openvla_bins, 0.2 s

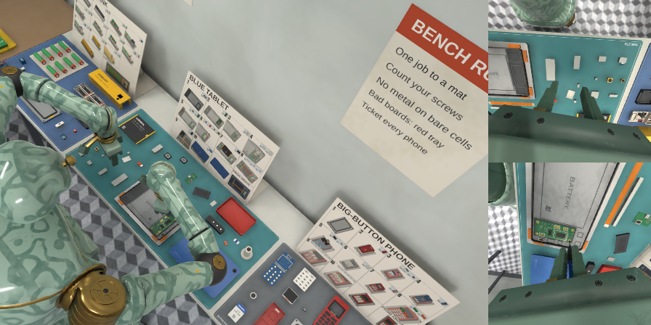R -235 160 1299, 0 57 82, 27 -79 55, 11. L -456 -19 1360, -15 53 83, -59 -73 35, 43. Base. Camera 1282, 15 -53 -84

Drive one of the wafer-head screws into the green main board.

127 128 129 128 128 128 0 128 128 128 128 128 128 100 128 128 128
